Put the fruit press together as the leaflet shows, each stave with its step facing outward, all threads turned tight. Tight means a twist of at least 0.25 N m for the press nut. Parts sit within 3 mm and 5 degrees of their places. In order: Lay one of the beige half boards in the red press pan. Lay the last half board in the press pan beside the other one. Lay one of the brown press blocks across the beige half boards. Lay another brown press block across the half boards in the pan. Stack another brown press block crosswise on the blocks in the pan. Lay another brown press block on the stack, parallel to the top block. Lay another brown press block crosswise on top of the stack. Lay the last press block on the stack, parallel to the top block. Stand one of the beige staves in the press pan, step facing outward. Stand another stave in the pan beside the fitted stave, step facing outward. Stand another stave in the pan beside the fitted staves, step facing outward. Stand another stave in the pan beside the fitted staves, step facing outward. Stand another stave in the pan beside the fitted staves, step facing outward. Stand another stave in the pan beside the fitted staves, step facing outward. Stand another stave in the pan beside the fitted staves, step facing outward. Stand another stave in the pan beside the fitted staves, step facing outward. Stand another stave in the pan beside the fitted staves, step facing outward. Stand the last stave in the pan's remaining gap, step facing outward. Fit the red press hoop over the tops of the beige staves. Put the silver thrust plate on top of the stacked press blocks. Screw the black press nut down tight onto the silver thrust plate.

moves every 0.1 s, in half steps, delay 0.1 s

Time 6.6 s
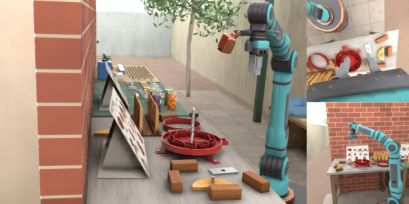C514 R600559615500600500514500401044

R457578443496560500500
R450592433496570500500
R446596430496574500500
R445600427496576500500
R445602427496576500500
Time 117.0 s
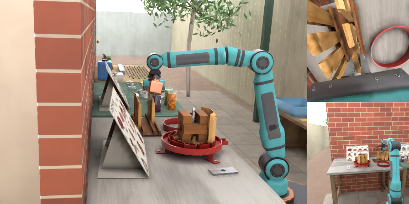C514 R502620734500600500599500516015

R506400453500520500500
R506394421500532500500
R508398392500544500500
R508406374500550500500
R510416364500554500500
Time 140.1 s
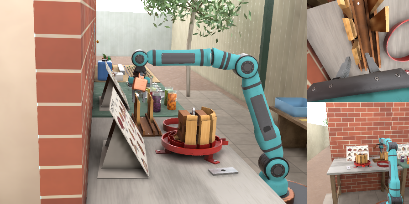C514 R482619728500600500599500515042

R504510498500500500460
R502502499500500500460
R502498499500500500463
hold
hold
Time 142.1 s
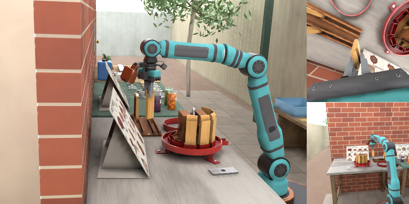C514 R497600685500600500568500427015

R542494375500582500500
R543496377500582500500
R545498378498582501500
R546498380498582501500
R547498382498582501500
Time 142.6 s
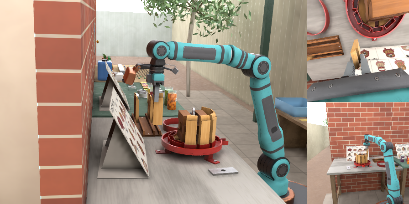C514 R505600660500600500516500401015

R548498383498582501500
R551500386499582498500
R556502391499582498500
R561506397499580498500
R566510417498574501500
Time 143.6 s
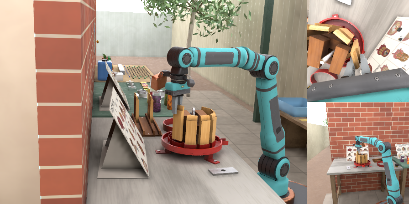C514 R527604627500600500429500429015

hold
hold
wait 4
R501496506
hold
hold
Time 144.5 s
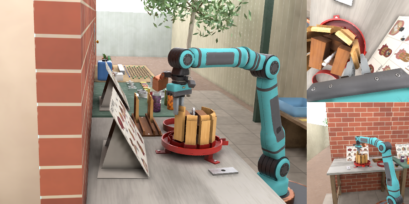C514 R528604627500600500429500430015

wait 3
R500498504
R498502505
R498506505
R499510503
R501510502
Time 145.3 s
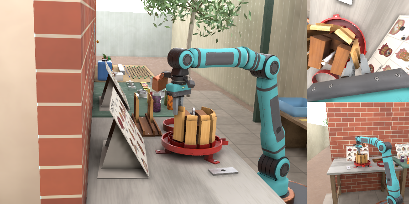C514 R528605628500600500429500430015

R501512502
R502512504
R502512504
R502512504
R501512502
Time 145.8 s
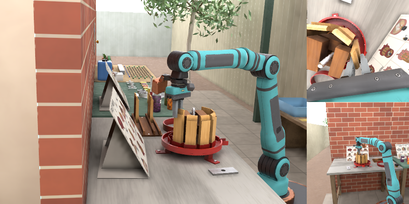C514 R527608628500600500429500430015

R501512502
R501510502
R501510502
R504510503
R504510503
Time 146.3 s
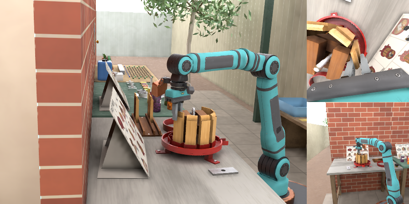C514 R527611628500600500429500430015

hold
R501502502
hold
hold
hold
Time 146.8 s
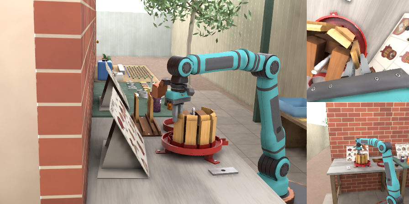C514 R528613628500600500429500430015

R501500502498500501510
R501500502498500501506
R501498502
hold
R501494502
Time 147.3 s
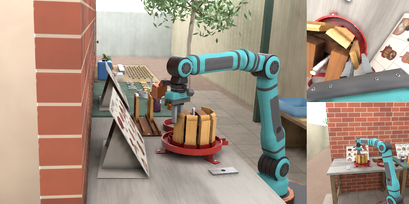C514 R527613628500600499429500430021

R501486502
R501472502
R501446502
R502426504
R498416514501492502500
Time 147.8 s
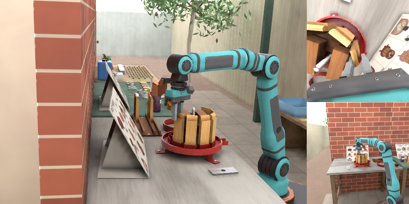C514 R527609628500600499429500430021

R492422530500484500500
R480436561500466500500
R468452589500450500521
R459468613500434500500
R455482626500426500500
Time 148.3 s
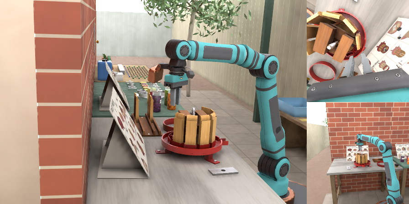C514 R523595637500600499445499417036

R451494633501422502500
R450502635501420502500
R450506635501420502500
R450510635501420502500
R450512635501420502500
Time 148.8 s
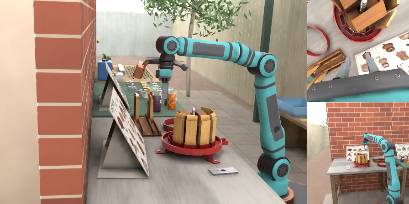C514 R514594661500600499492499400042

R452516634501420502500
R453518636503420501500
R452520634503420501500
R450520635502420499500
R450522635500420500500
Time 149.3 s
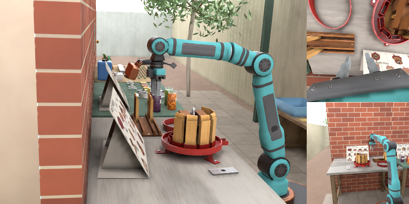C514 R503598688500600500547500412042

R450522635500420500500
R450522635501420502500
R452522634501420502500
R451524633503420501500
R451524633502420499500
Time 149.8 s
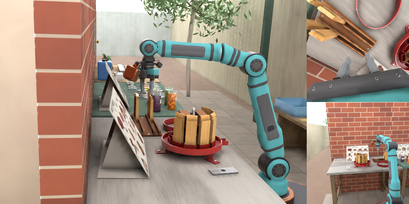C514 R492603716500600499587500451042

R452526630502422499500
R458522616500430500500
R466522599500440500500
R475516572503456501500
R483512548503472501500
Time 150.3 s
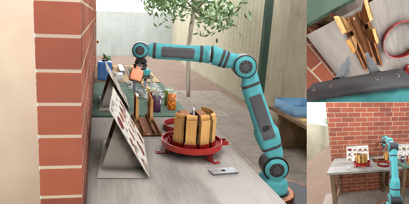C514 R481608742500600499600500506042

R492506524503486501500
R498502510
R501498502500498500500
hold
hold
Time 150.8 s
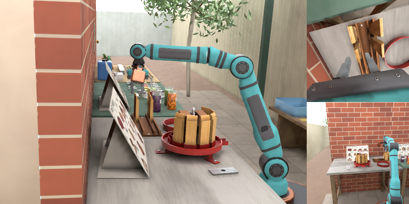C514 R479610747500600500599500515042

hold
hold
hold
R505498496
R504498494
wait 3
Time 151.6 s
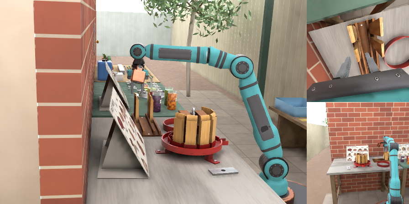C514 R479610747500600500599500515042

R504508498
R504520498
R504540498
R501554497
R504554498
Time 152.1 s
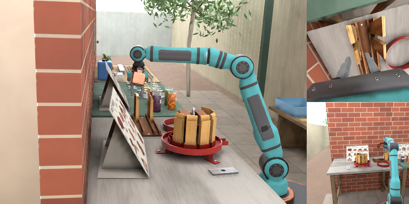C514 R479616747500600500599500515042

R504542498
R504524498
R502510499501500502460
R502502499500500500460
R504498498500500500463
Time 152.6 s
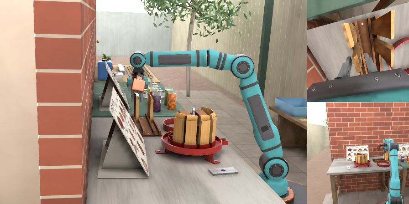C514 R479622747500600500599500515016

hold
R503494496
R501484497
R501470497
R504448494500504500500
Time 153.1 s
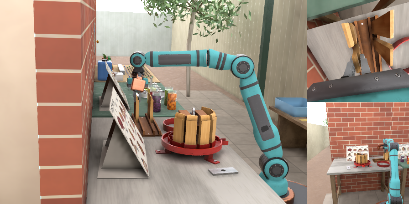C514 R479620746500600500599500515015

R508428485500512500500
R518420460500530500500
R529424435500550500500
R535438412500568500500
R540450403501578502500
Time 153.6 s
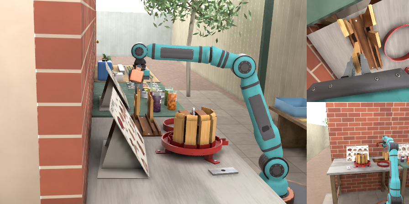C514 R482608740500600500600500496015

R541464398500582500500
R541470398500582500500
R541478396498582501500
R541484396498582501500
R542486395498584501500
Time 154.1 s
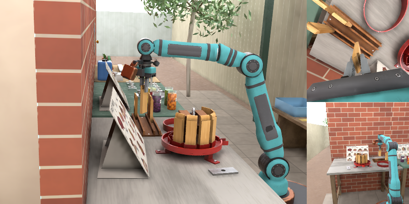C514 R490601719500600500581500442015

R542488395500584500500
R542490395500584500500
R542492395500584500500
R543494397500584500500
R541496398498584501500
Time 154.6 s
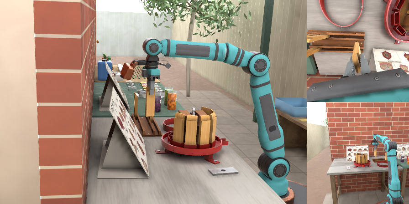C514 R499600698500600500534500406015

R541498398498582501500
R541498398498582501500
R541496398500582500500
R541496398500584500500
R541498398500584500500
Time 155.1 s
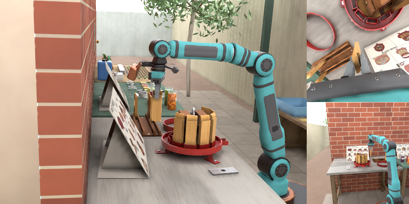C514 R508600675499600500470500405015

R542500399500584500500
R542500399498584501500
R541500400498584501500
R541502402497582499500
R541504405499582498500
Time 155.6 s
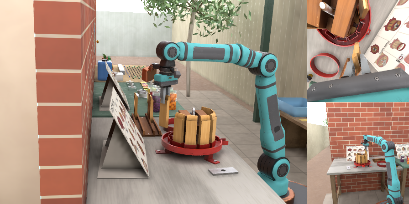C514 R516600654499600500421499438015

R539508410499578498500
R536510418500572500500
R528514440498556501500
R520514464497540499500
R510510484497522499500
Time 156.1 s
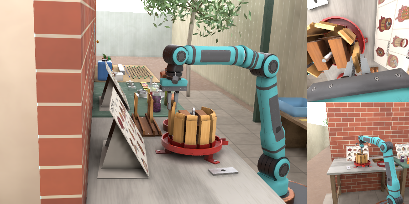C514 R523603639499600501402499478015

hold
hold
R503498501
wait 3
R502496504
R501496506
hold
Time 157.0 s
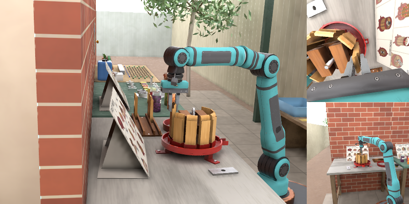C514 R524604638499600500401499485015

R501498506
hold
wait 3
R502498504
R502500504
R502504504
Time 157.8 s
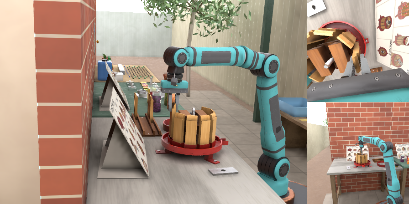C514 R523604638499600500401499485015

R502508504
R502510504
R502512504
R501512502
R501512502
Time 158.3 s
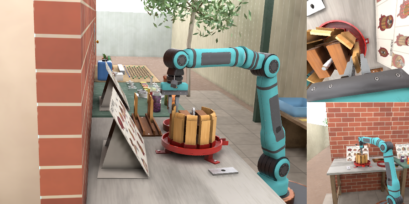C514 R523607639499600500401499485015

R501512502
R501512502
R502512504
R502510504
R502510504
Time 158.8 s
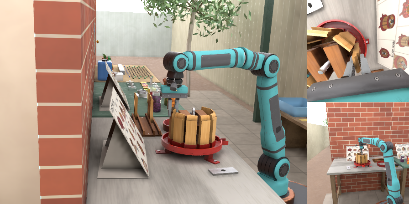C514 R523610639499600500401499485015

R503510501
R503512501
hold
R501504502
hold
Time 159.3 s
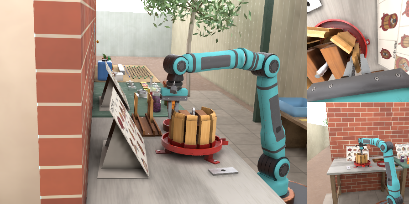C514 R523613638499600500401499485015

hold
R502500504500500500513
hold
hold
R501496502
R501492502
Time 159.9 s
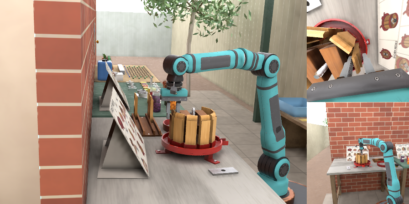C514 R523613639500600500401500485028

R501482502
R501466502
R504442503
R501424506
R499420521
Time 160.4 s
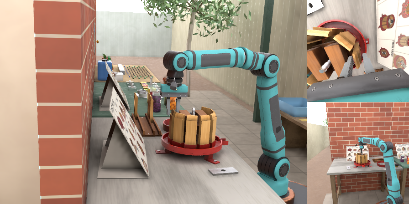C514 R523607639500600500401500485028

R492428544
R486446580
R479462612500500500514
R476478638
R472492649
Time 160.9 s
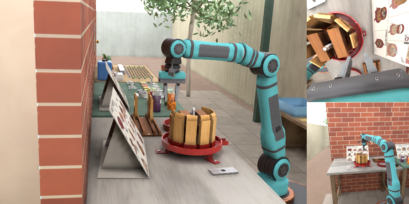C514 R520595655500600500401500485042

R470502654
R470510654
R471514656
R473518655
R471520656
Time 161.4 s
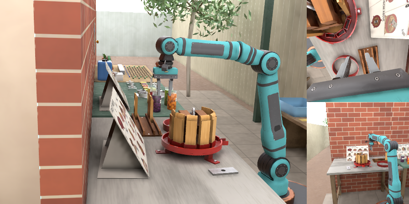C514 R513597686500600499401500484042

R471522656
R470524654
R472526654
R472528654
R472528654
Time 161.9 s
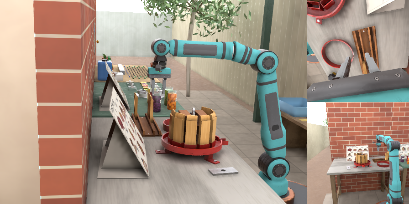C514 R506602717500600499401500484042

R471530652
R471530647
R474528635
R478524615
R486516585
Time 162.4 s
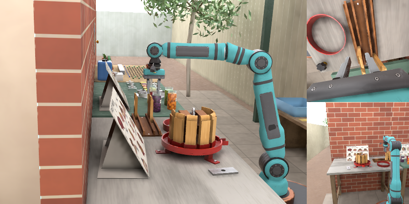C514 R501608743500600499401500484042

R491512555
R496506529
hold
R502498504
hold
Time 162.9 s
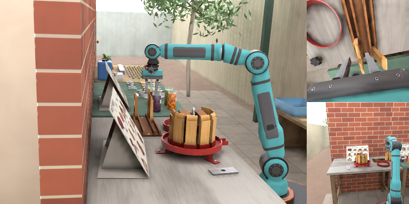C514 R499610753500600500401500485042

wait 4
R502498495
hold
hold
hold
R504498498
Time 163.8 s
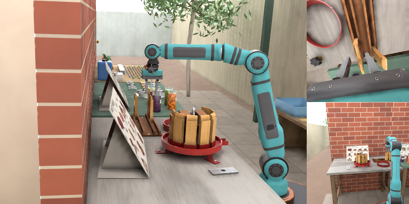C514 R499610753500600500401500485042

R504508498
R504520498
R504540498
R502554499
R504554498
R504544498
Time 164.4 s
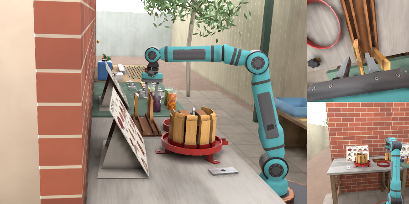C514 R499617753500600500401500485042

R504524498
R502510499500500500460
R502500499500500500460
R502498499500500500460
hold
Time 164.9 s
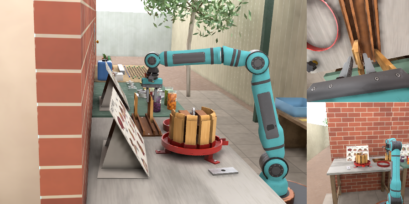C514 R499622753500600500401500485016

hold
R501486497
R503470496
R504448494500498500500
R506428486500492500500
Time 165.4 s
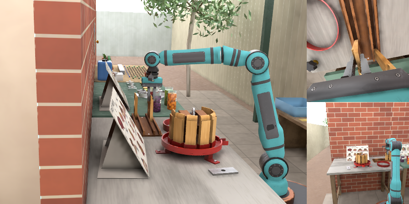C514 R499618752500600500401500484015

R512420461500474500500
R517420434500456500500
R524434406500438500500
R527446391500428500500
R528460384500422500500
